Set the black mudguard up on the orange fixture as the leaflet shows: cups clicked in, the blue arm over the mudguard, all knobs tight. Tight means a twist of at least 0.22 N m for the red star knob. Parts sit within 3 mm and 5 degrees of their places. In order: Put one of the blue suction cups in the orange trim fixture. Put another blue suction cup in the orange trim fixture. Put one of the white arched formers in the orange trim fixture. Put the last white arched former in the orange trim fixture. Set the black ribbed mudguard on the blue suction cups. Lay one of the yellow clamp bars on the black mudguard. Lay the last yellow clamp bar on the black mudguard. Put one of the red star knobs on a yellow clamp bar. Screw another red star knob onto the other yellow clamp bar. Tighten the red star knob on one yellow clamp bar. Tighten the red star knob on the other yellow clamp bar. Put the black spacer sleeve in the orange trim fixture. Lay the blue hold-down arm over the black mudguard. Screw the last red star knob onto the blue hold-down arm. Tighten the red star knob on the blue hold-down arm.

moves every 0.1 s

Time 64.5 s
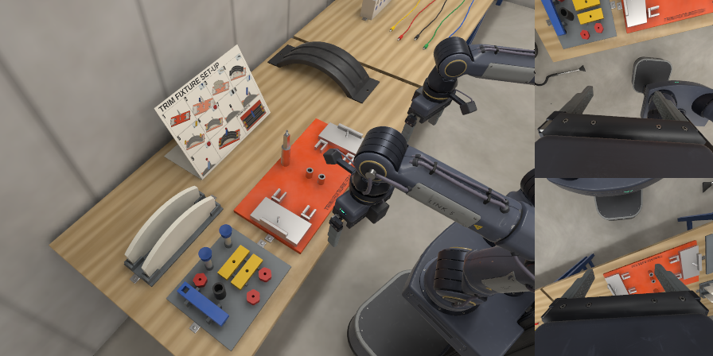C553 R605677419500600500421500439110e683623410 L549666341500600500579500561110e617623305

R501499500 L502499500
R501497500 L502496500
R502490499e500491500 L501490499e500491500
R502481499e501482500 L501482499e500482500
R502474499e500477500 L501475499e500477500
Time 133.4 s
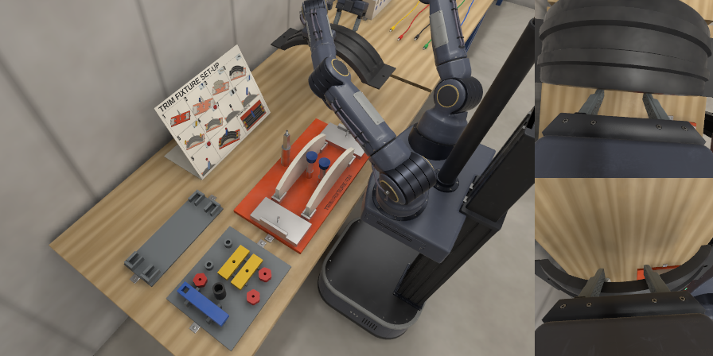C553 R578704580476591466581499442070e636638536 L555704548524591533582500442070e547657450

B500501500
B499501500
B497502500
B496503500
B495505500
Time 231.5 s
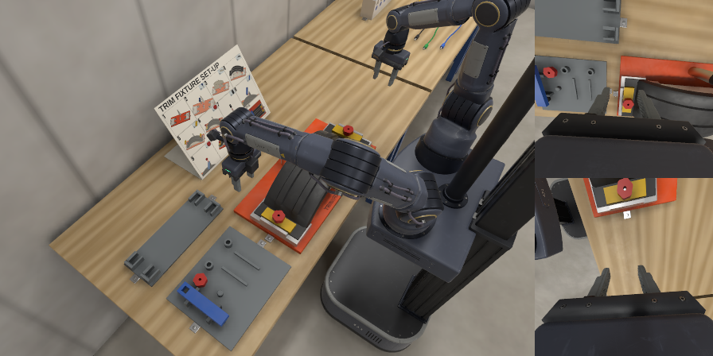C553 R606707511500600500424500565050e639607454 L485712400500600501558499581050e543630352

L467512445e494513484
L467513443e491516484
L466513442e489518485
L466513444e487521487
L466513444e485525488
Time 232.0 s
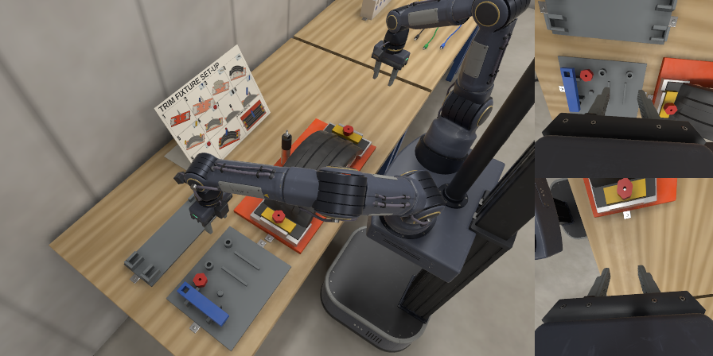C553 R606707511500600500424500565050e639607454 L467719370500600501558499581050e539638344

L466513443e483529489
L467513443e482534491
L468514445
L471517447
L481522458
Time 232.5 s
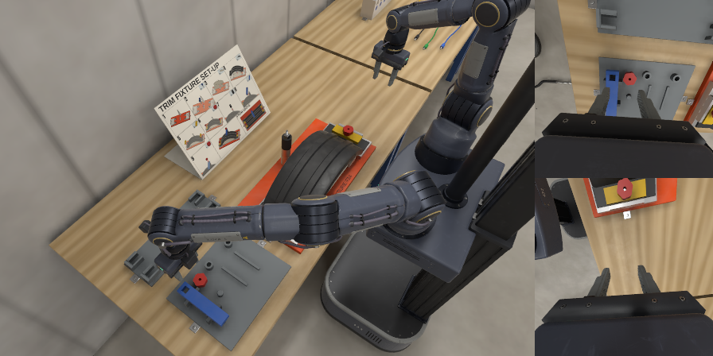C553 R606707511500600500424500565050e640607454 L450728340501600501558499581050e528657341

L492525471
L500520484
L503512494
L504505499
L502501500
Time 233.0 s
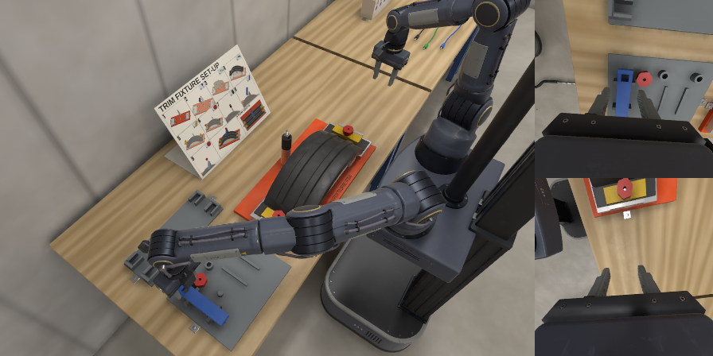C553 R606707511500600500424500565050e640607454 L449736334500600500558500581050e527664339

hold
hold
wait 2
L502498501
L502498502
hold
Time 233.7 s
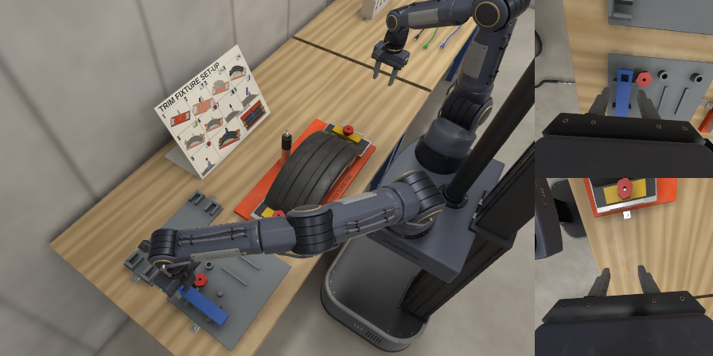C553 R606707511500600500424500565050e639607454 L449736334500600500558500581050e527664338

hold
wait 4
L502510500
L502520500
L502523500
L502520501
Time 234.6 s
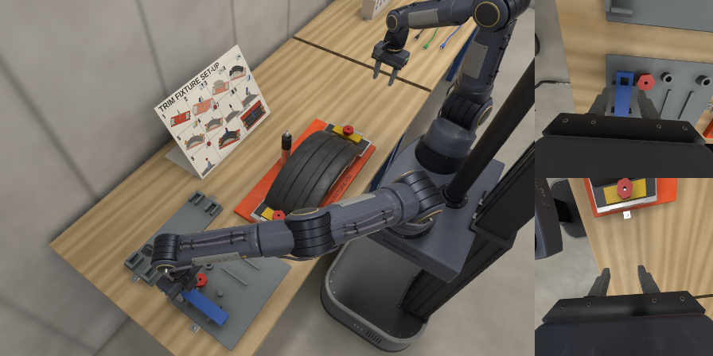C553 R606707511500600500424500565050e640607454 L449743334500600500558500581050e526667338

L502516501
L502513500
L501509500
L501507500
hold
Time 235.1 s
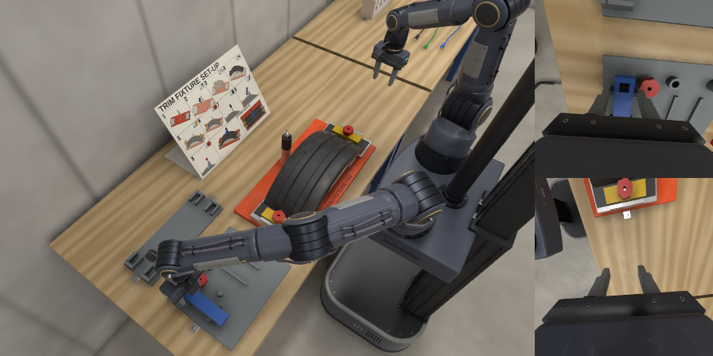C553 R606707511500600500424500565050e640607454 L450750335500600500558500581050e525670338

hold
hold
L502499500500500500460
L501499500500500500460
L501499501500500500460
hold
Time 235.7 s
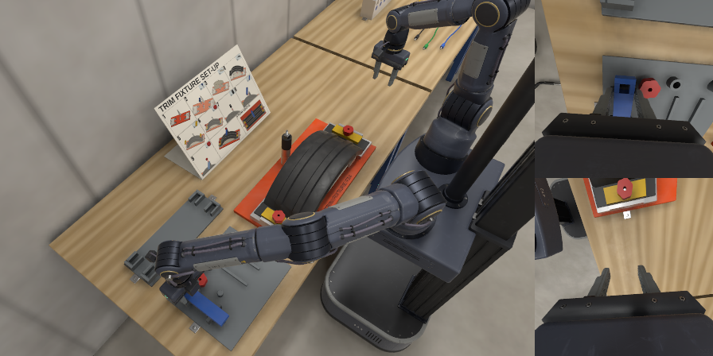C553 R606707511500600500424500565050e640607454 L449750335500600500558500581034e525670338

L502498500500500500460
hold
hold
hold
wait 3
L501486500
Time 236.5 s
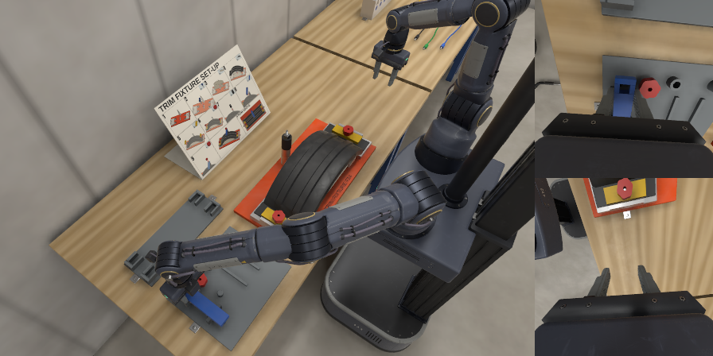C553 R606707511500600500424500565050e640607454 L450750334500600501558499581034e525670338

L501472501
L503462503
L506462507e508481499
L511464515
L517469525
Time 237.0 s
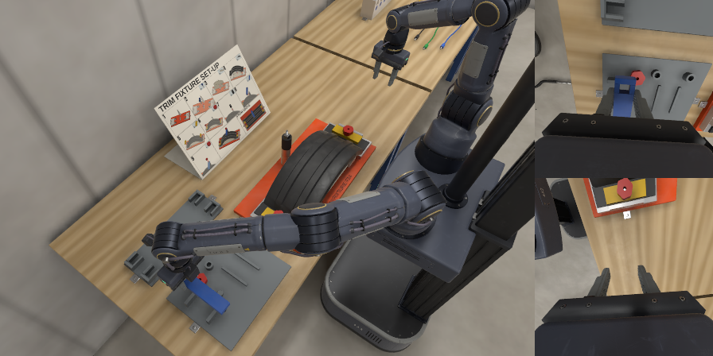C553 R606707511500600500424500565050e639607454 L452732339500600500558500581034e529660337

L525475538
L531478549
L535480555
L535480556
L535480555e515474512
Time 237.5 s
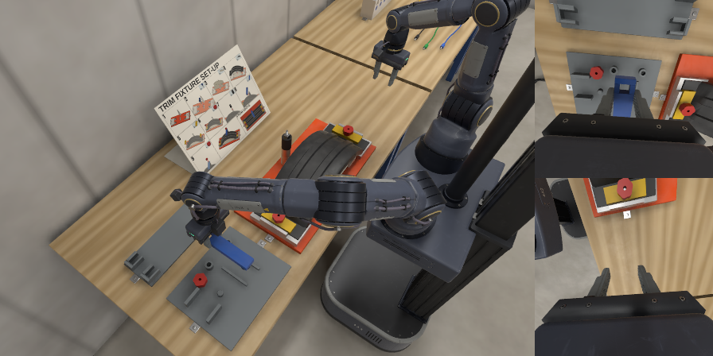C553 R606708511500600500424500565050e639607454 L468722365500600500558500581034e539640341

L534480555e513478512
L535480556e511480514
L535480555e509482516
L536480557e508485517
L535481556e505488517
